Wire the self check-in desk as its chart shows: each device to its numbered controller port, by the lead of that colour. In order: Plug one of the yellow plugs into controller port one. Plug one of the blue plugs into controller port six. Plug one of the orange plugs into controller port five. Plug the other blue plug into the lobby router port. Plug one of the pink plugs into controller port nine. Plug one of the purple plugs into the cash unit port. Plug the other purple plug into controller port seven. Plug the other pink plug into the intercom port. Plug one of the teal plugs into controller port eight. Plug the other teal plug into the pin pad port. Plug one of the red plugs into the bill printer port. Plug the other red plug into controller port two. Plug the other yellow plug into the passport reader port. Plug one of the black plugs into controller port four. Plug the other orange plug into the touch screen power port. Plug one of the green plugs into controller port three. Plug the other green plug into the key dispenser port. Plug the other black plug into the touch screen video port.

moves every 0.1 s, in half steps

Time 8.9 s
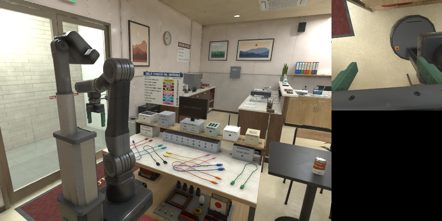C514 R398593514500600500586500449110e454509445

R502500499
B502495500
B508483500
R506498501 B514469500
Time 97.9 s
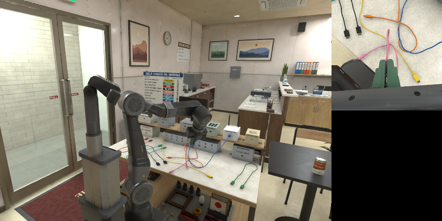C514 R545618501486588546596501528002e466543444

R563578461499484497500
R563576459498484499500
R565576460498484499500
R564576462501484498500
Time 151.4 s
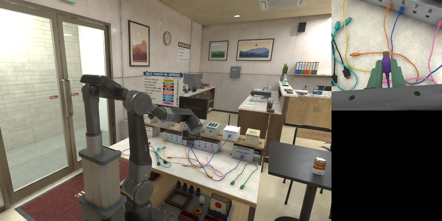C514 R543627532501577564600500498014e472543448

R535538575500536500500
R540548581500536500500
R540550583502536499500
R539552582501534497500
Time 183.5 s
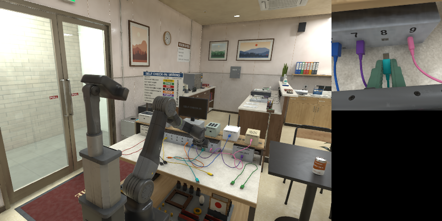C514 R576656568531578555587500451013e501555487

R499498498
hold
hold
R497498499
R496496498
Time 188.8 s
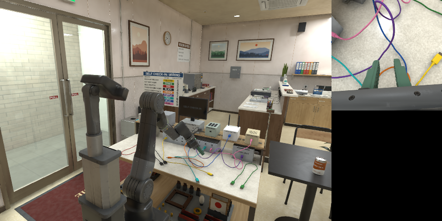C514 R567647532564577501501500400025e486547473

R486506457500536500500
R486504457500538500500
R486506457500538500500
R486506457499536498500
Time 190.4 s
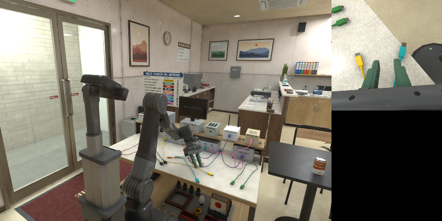C514 R555652496529577443411500455025e490549478

R482506462499536498500
R483504463499534498500
R484502470500530500500
R490502478500522500500
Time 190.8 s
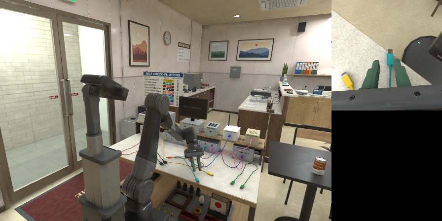C514 R552653489514577437402500479025e492550477

R493502488500512500500
R497500495
R498498497
hold
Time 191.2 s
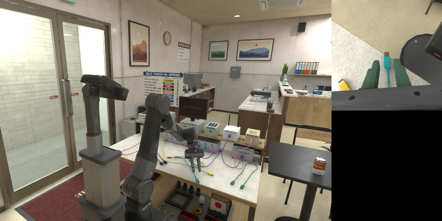C514 R551653487511577437401500484025e493550477

hold
R501516490
R502532480
R502538480
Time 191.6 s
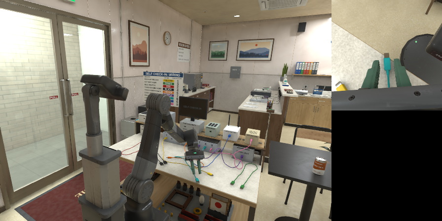C514 R551657485510577436401500484025e494550478

R502536487500500500500
R500532493
R500526496
R499516498
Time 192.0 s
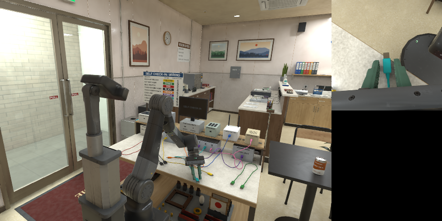C514 R552664483510576436401500484025e498552481

hold
hold
R499498498500500500474
hold
hold
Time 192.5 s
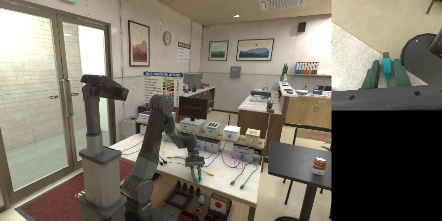C514 R552665483510576436401500484019e498552482

hold
hold
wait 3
R498466501
R500432500500498500500
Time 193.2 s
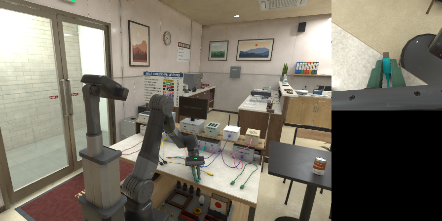C514 R552662483510576436401500484014e497551480

R504412500500488500500
R512408500500478500500
R515420503498470501500
R519440505497466499500
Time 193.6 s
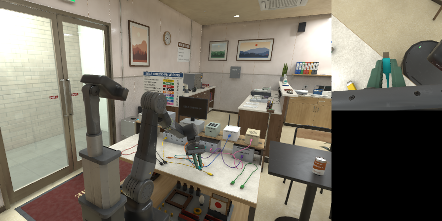C514 R554643484519577439405500470014e488546469

R522452506497462499500
R521454504499462498500
R519454505499462498500
R520454507499462498500
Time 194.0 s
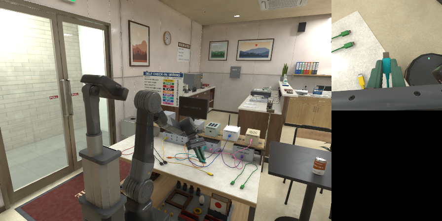C514 R558633485536576446417500444014e481544461

R520454507499462498500
R520454507499462498500
R520454507499462498500
R518454508499462498500
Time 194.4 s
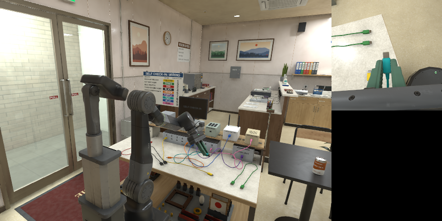C514 R563623487551575458436500423014e475543452

R518454508499462498500
R518454508499462498500
R518454508499462498500
R518454510499462498500
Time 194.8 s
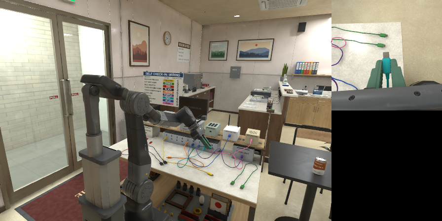C514 R567613488562574473461500408014e469543444

R518454510502462499500
R518454510502462499500
R514456512499462498500
R515458517499462498500
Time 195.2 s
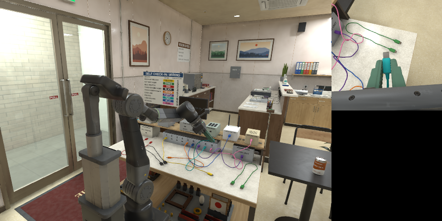C514 R571604491567573492489500401014e463543438

R514468524500460500500
R513478534502462499500
R510490545500462500500
R511500554500462500500
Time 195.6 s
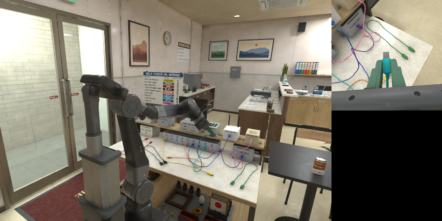C514 R574599498567573512518500402014e462544437

R508510565500462500500
R506520573501462502500
R505532583499460503500
R504536590499460503500
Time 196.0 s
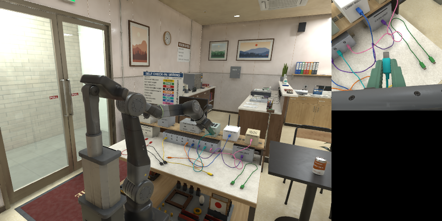C514 R575603513560574530545500411014e467543443

R504540593499462503500
R502542594499462503500
R502544594499462503500
R502542594499462503500
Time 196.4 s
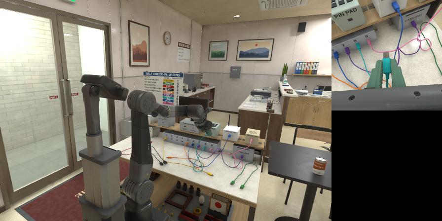C514 R576612534548575545568500427014e477543454

R502542594499462503500
R504540593498464501500
R511532586498472501500
R518524578501480502500
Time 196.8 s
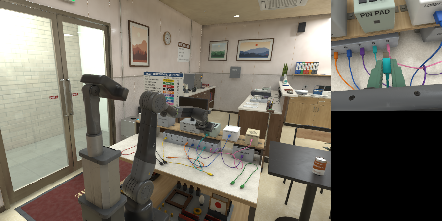C514 R578620554535577554584499446014e489546467

R521514564501490502500
R521506548500496500500
R512500525
hold
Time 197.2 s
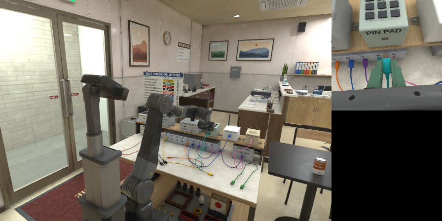C514 R582623565532577555587500451014e495550476

hold
hold
hold
hold
R504498507
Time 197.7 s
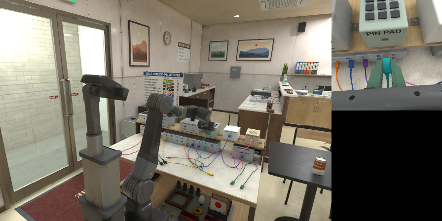C514 R582622565532577556587500451014e495550475

R509496516
R510498522
R509498520
R507498517
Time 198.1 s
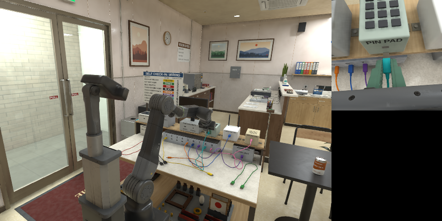C514 R585622569532577555587500451014e498551479

R508496514
R508498514
R508498514
R510502517
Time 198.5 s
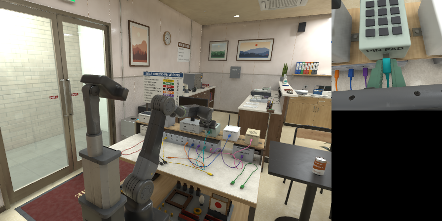C514 R586622572531577555587500451014e500553481

R512504521
R510506517
hold
hold
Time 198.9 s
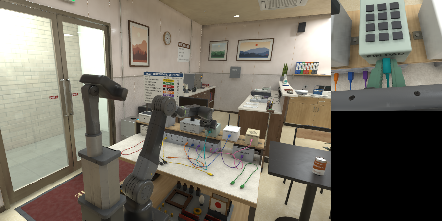C514 R587622573532577556587500451014e501554483

R501502502
R498500497
R497500495
hold
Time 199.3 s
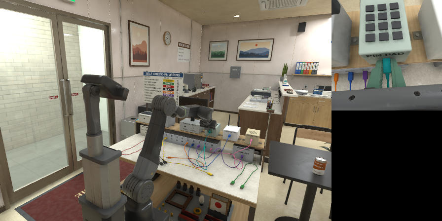C514 R587622573532576556587500451014e500553482

hold
R498500497498500501513
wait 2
R498500497500500500500
hold
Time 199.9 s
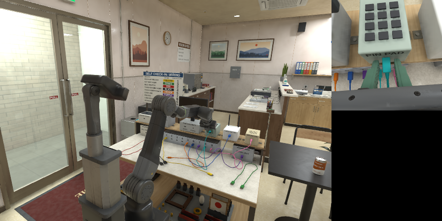C514 R587622573532576556587500451027e500553482

hold
R489488485
R473474462
R451468452
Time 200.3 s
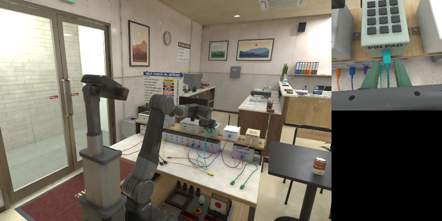C514 R584619568532576556587500451027e498551479

R427476459
R408494482
R400512508498502501500
R400524527
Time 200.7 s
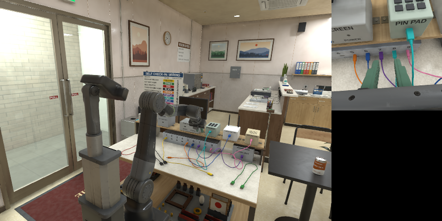C514 R564619566532577555587500450027e486546469

R400528535500502500500
R401528537
R402528539
R403526541500502500500
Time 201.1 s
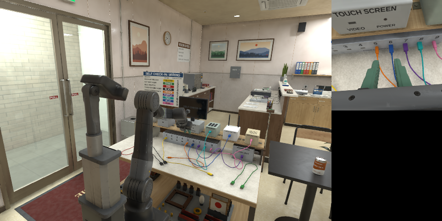C514 R543626575533577555586500449027e480546469

R404528542
R404528545
R405530547501502502500
R407528548
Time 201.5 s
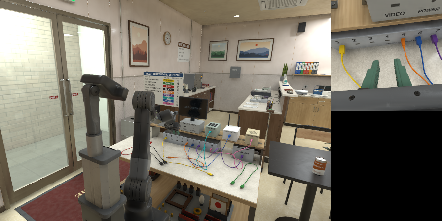C514 R522632585534577554585500447027e476547474

R409528551
R410528553
R410528553502502499500
R411528554
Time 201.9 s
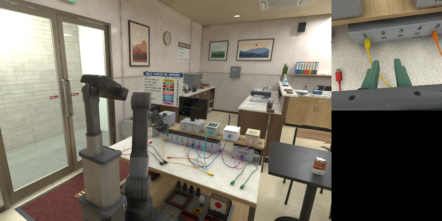C514 R503638597535577554584499446027e471550484

R412528556
R414528560501500502500
R414528560
R415528561500500500500
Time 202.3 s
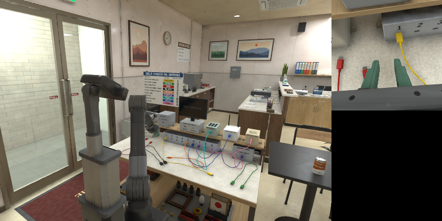C514 R484645610535577554584500446027e464555497

R418528562500502500500
R419528564
R420526565
R428524559501500502500
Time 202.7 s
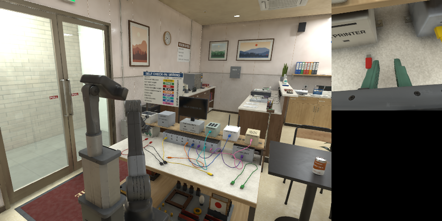C514 R466651625536577553583499445027e455565510

R439520550
R459512533
R483504515502500499500
hold
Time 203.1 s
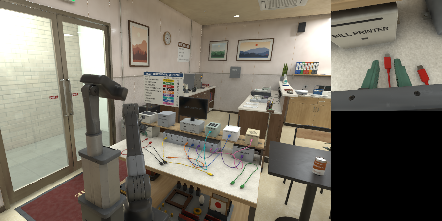C514 R459654631536577553583500444027e450572517

hold
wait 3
R502496496
hold
hold
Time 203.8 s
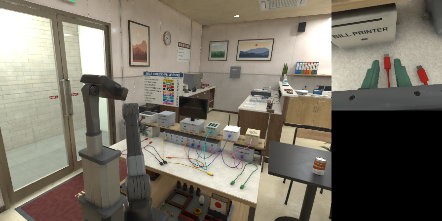C514 R459653631536577553583500444027e450571517

hold
R506514506
R511530515
R511536515
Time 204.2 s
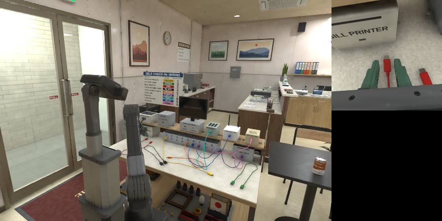C514 R461658633536577553583500444027e450573519

R507532508
R504530502
R502526499
R501514497
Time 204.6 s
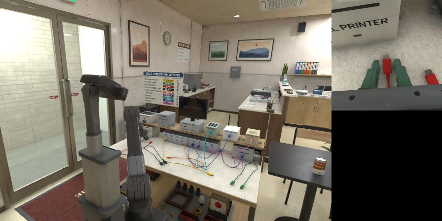C514 R461664634536577553583500444027e450577522

hold
hold
R501500497500500500473
hold
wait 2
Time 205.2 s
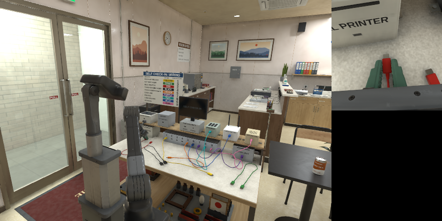C514 R461664634536576554583500445015e450577522

hold
hold
hold
hold
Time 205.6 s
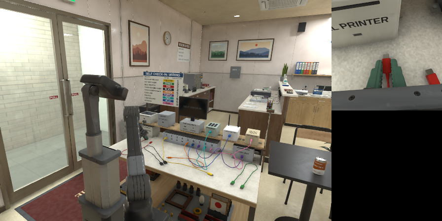C514 R461664634536576554583500445015e450577522

R502472496
R500442496
R484420493500498500500
R466422490500494500500
